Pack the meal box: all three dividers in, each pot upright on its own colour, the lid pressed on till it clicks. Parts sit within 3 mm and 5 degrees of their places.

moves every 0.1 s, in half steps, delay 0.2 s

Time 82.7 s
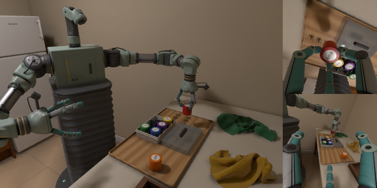C521 R437576400578507562559527424142t500418647i571541647m429541647e341597406 L559607480501600500527500404048t500532646i528484646m473484646e546554549

L347500476
L348502478
L347502476
L361506479
L384512484
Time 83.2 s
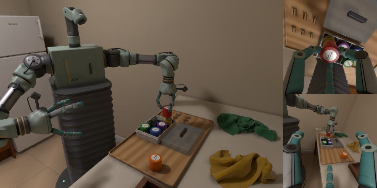C521 R437576400578507562559527424142t500418647i571541647m429541647e341597406 L530608475501600500527500404048t500532646i528484646m473484646e546557543

L418514489
L451508494
hold
hold
hold
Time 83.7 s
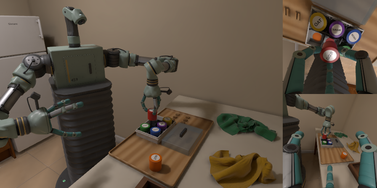C521 R437576400578507562559527424142t500418647i571541647m429541647e341597406 L514610472501600500527500404048t500532646i528484646m473484646e546560534

hold
hold
Lm513509495
L501498502
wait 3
L499514503
L497530503
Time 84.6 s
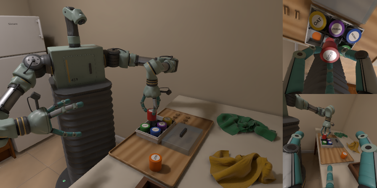C521 R437576400578507562559527424142t500418647i571541647m429541647e341597406 L514610472500600500527500404048t500532646i528484646m473485646e546560534

L497550503
L499560503
L499562503
L498558501
L498546501
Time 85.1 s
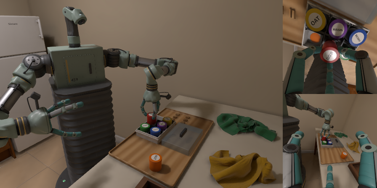C521 R437576400578507562559527424142t500418647i571541647m429541647e341597406 L514620473500600500527500404048t500532646i528484646m473485646e545565535

L498532501
L499518503
hold
hold
hold
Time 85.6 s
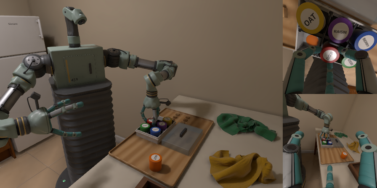C521 R437576400578507562559527424142t500418647i571541647m429541647e341597406 L514627473500600500527500404048t500532646i528484646m473485646e545568536

hold
L498498501t500494498i493504498m507504498
L498500501t500499500i499500500m501500500
Lt500502500i501499500m499499500
Lt500503500i502499500m498499500
Lt500504500i503498500m497499500
L498494501t500505500i504498500m495497500
L499468498498500501500t500505500m496498500
L499442490497500499500t500504500i502500500
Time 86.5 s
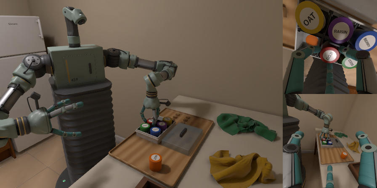C521 R437576400578507562559527424142t500418647i571541647m429541647e341597406 L514627473500600500527500404058t500537646i532481647m469482647e545568536

L498434458493500498500
L497444420488500496500t500501500
L498468388485500493500t500499500
L498486369482500491500
L498498363480500492500
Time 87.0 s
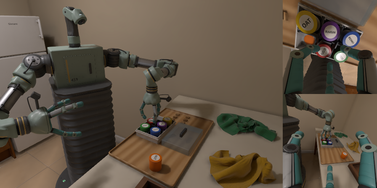C521 R437576400578507562559527424142t500418647i571541647m429541647e341597406 L514617463502600495527495404062t500540646i534481647m467481647e545565528

L497502361480500490500e472524397
L497504361480500490500
L497504359480500490500
L498506358480500490500
L498506358478500491500e460506406
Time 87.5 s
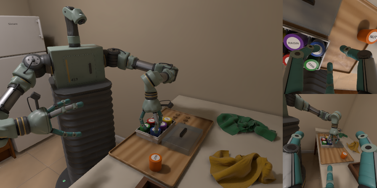C521 R437576400578507562559527424142t500418647i571541647m429541647e341597406 L514618435508598483526481405061t500539646i534481647m467481647e540569508

L499506360478500491500e456502407
L499504365478500493500e458486411
L498502382482500491500
L500500404485500493500
L499500439
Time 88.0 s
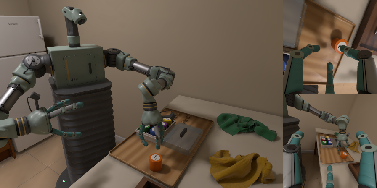C521 R437576400578507562559527424142t500418647i571541647m429541647e341597406 L514620407513595470525468409061t500539646i534481647m467481647e532568490

hold
hold
hold
hold
hold
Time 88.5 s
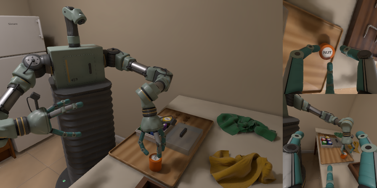C521 R437576400578507562559527424142t500418647i571541647m429541647e341597406 L514620399515593466524464410061t500539646i534481647m467481647e529568485

L500500500508500504500t500502500i501499500m498499500
L500504500518500509500
L501508497531500515500
L501510497540500518500i501499500
L499512496543500519500
L499516498540500518500
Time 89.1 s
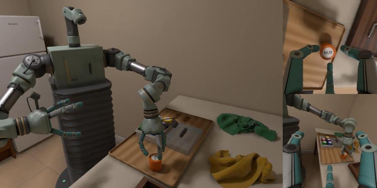C521 R437576400578507562559527424142t500418647i571541647m429541647e341597406 L514622399509597479526477406064t500540646i535480646m465480647e525565480

L498524501531500515500
L499530503520500510500
L499524503
hold
L501504504
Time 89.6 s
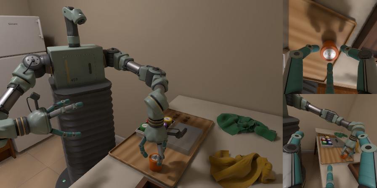C521 R437576400578507562559527424142t500418647i571541647m429541647e341597406 L514627398500600499527499404065t500540646i535480646m465480647e517563470

hold
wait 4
L500496506
hold
hold
hold
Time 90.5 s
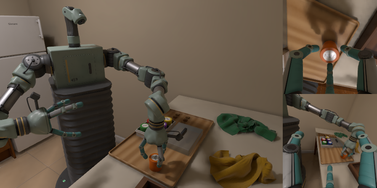C521 R437576400578507562559527424142t500418647i571541647m429541647e341597406 L514628399500600500527500404065t500540646i535480646m465480647e517563470

hold
Lt500495500i496502500m505503500
hold
Lt500495500i496502500
Lt500495500i496502500m505503500
Lt500495500i496502500m505503500
Lt500495500i496502500m505503500
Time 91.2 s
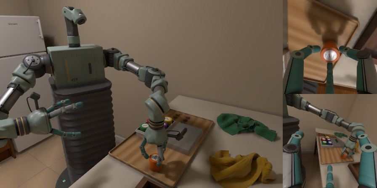C521 R437576400578507562559527424142t500418647i571541647m429541647e341597406 L514627399500600500527500404055t500535646i531482646m470483647e517563470

Lt500501500i496502500m500500499
Lt500497499i497502499m504503498
Lt500493498i492505497m510506496
Lt500488496i487507495m515509494
L499482503t500488496i487508495m515509494
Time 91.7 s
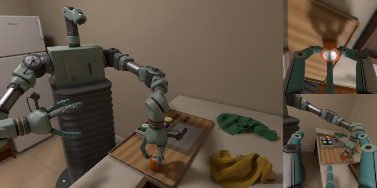C521 R437576400578507562559527424142t500418647i571541647m429541647e341597406 L514627399500600500527500404050t500533647i528484647m472484647e517563470

L499456503m515509495
L501420510
L504392522m514509495
L505390551500498500500
L509410586500496500500
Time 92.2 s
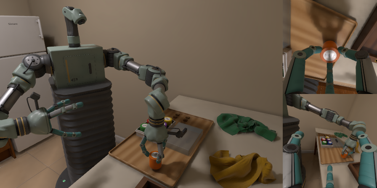C521 R437576400578507562559527424142t500418647i571541647m429541647e341597406 L514621399500600500527500404047t500532646i528484646m473484646e519558471

L512444617500496500500
L517472636500494500500e581502609
Re506498498 L516490645e576516617
L516498647501494502500
L514498648501494502500i486506496m513510495
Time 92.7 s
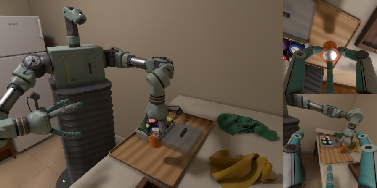C521 R437577400578507562559527424142t500418647i571541647m429541647e341598406 L516607420501600499529499404047t500532646i528484646m473484646e534553489

L514500648501494502500
L514502648502494499500
L514500648500494500500
L514500648
L514502648501494502500
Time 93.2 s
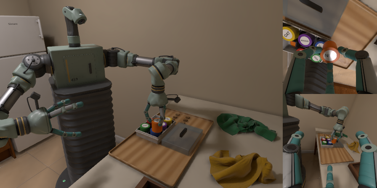C521 R437576400578507562559527424142t500418647i571541647m429541647e341597406 L519608445500600499533499406047t500532646i527484646m472485646e544555515

L514500646503494501500
L514502646503494501500i488508495m515509495
L511504632502494499500
L510512611
L507512578
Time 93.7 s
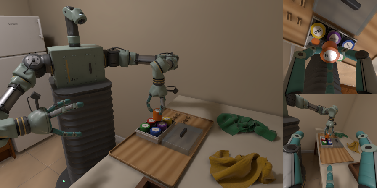C521 R437576400578507562559527424142t500418647i571541647m429541647e341597406 L523608474500600499537499407047t500532646i527484646m472485647e546555543

L503508545
hold
hold
hold
hold
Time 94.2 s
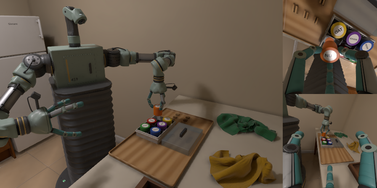C521 R437576400578507562559527424142t500418647i571541647m429541647e341597406 L524610486500600499538499407047t500532646i527484646m473484647e545554554

hold
hold
L498498501
L497498499
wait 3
L496512501
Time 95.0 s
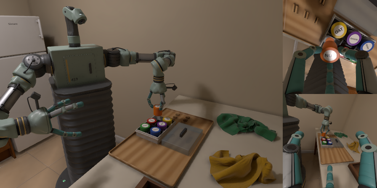C521 R437576400578507562559527424142t500418647i571541647m429541647e341597406 L524611486500600500538500407047t500532646i527484646m473484647e545554553

L496528501
L496548501
L498558501
L498562501
L497558503
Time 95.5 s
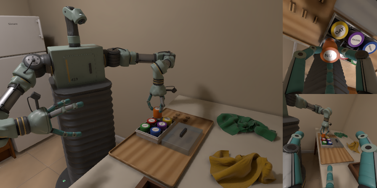C521 R437576400578507562559527424142t500418647i571541647m429541647e341597406 L524617486500600500538500407047t500532646i527484646m473484647e545556553

L497546503
L497532503
L498518501
hold
hold
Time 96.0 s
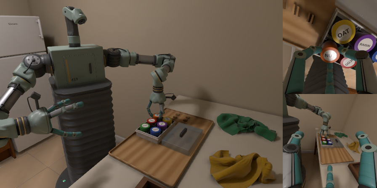C521 R437576400578507562559527424142t500418647i571541647m429541647e341597406 L524626486500600500538500407047t500532646i527484646m473484647e544560553

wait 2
L498498501t500494499i493503498m507505498
L498500501t500499500i499500500m501500500
Lt500502500i501499500m499499500
Lt500503500i502499500m498499500
Lt500504500i503498500m497498500
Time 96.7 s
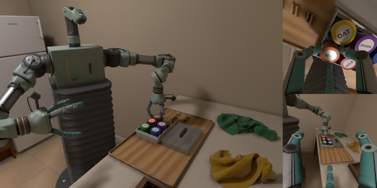C521 R437576400578507562559527424142t500418647i571541647m429541647e341597406 L524626486500600499538499407051t500534647i529483646m471483647e544560553

L499494503t500504500i504498500m495497500
L500468500
L506442494499502503500
L527436467495512504500
L552448437491522505500
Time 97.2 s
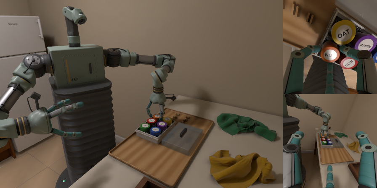C521 R437576400578507562559527424142t500418647i571541647m429541647e341597406 L524622485500600499537499407061t500538647i533481647m466481647e545559553

L573472413486532507500
L585490398484536508500
L590504394482538509500
L589508392481538507500
L589510392481538507500
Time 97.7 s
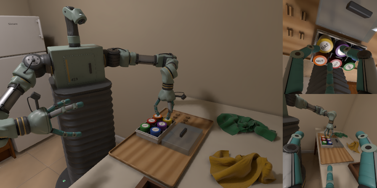C521 R437576400578507562559527424142t500418647i571541647m429541647e341597406 L539618468493599491517492402061t500538647i533481647m466480647e546558545

L588510395480538505500
L577508407482532502500
L563506427484526502500
L540504452
L521500476494510500500
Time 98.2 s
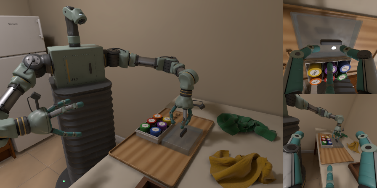C521 R437576400578507562559527424142t500418647i571541647m429541647e341597406 L553620450486598483497482402061t500538647i533481647m466480647e546561529

hold
hold
hold
hold
L498512501499500498500t500496500i496502500m504503500
L496526501t500488500i490506500m511506500
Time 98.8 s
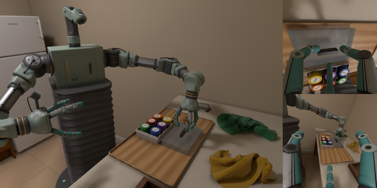C521 R437576400578507562559527424142t500418647i571541647m429541647e341597406 L556621446485597481492480402061t500538647i533481647m466480647e545561526

L496536501t500488500i490506500m511506500
L496536501t500498499i497502499m504502498
L498524501t500494498i492505497m509505497
Lt500499500i499501500m502501500
L498502501497500499500t500494499i494503499m507504499
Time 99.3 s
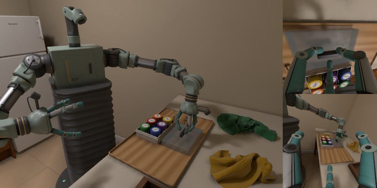C521 R437576400578507562559527424142t500418647i571541647m429541647e341597406 L556627446486597481492479402040t500529646i524486646m476486646e545564526

Lt500492498i491505497m509505497
Lt500500501i500499501m499499501
Li503498502
Lm494497503
L499498503t500497501i498501501m502502501
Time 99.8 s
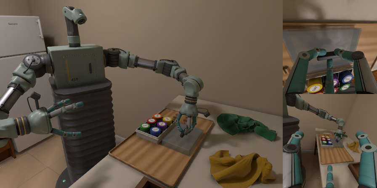C521 R437576400578507562559527424142t500418647i571541647m429541647e341597406 L556627446486597480492478403030t500524646i519489646m481488646e545565526

Lt500495500m504503500
L499500503t500495500i496503500m506503499
Lt500494500i496503500m505503500
Lt500495500i496503500m505503500
Lt500495500i495502500m501500500
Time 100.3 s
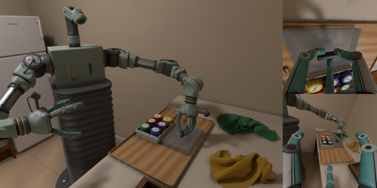C521 R437576400578507562559527424142t500418647i571541647m429541647e341597406 L556628446486597480492478403024t500520647i518490647m483490647e545565526

Lt500494500i495502500
Lt500493499i499500499m500500499
L496498501t500493499i500500499
Lt500493499
Lt500493499
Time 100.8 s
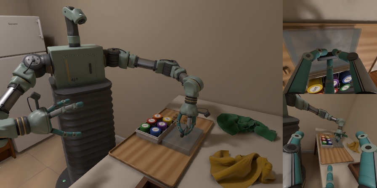C521 R437576400578507562559527424142t500418647i571541647m429541647e341597406 L556628446486597480492478403017t500514648i514492647m483489647e545565526

Lt500490494i488506494m513509493
Lt500481488i477513485m525516484
Lt500475482i470517477m533522474
Lt500479486i479510485m530521477
Lt500479486m531522476
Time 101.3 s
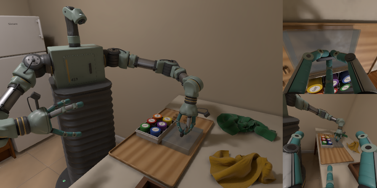C521 R437576400578507562559527424142t500418647i571541647m429541647e341597406 L556628446486597480492479403008t500508646i507498642m484488646e545565526

Lt500478485i479507485m531523475
hold
L498492501i479506486m530523476
L498470501t499483489i484502491m524520483
L497442503t499485491i487500494m521519485
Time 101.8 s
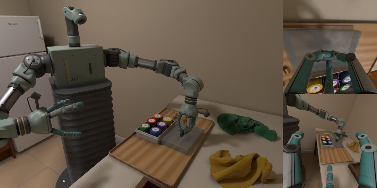C521 R437576400578507562559527424142t500418647i571541647m429541647e341597406 L556628446486597480492479403007t500508645i506499642m485488646e545565526

L490408508t499485491m523521483
L474390518t499485491
L446400534t499484490i484500492m524523481
L418424550t499481488i481502489m527524478
L398458564t499479486i479503487m530526474
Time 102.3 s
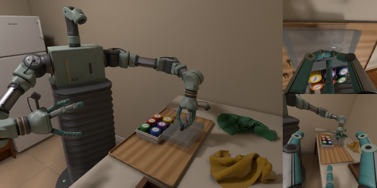C521 R437576400578507562559527424142t500418647i571541647m429541647e341597406 L554615447487597479492478403007t500508645i507498642m484488646e546558530

L388480572t499478485i478503486m531526472
L382496574t499478485m530526473
L384504573t499478485m529526475
L399510563
L421514552t499478485i478502487
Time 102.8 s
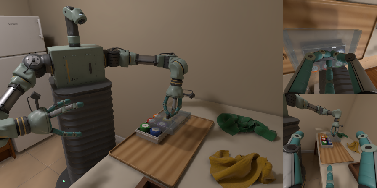C521 R437576400578507562559527424142t500418647i571541647m429541647e341597406 L532608461487597479492478403007t500508645i506498642m484489646e546557543

L449512531
Lt499478485i479501487m529526474
hold
Lt499479485i479500488m529527474
Lt500478485i478511482m532520476
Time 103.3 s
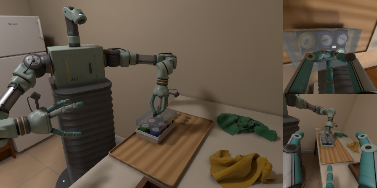C521 R437576400578507562559527424142t500418647i571541647m429541647e341597406 L522611467487597479492478403007t500508645i506498642m484489646e546557548

hold
L499498503501502502500
L501510497503502503500
L502524495506504504500m527524478
L502534493506504504500i476508482
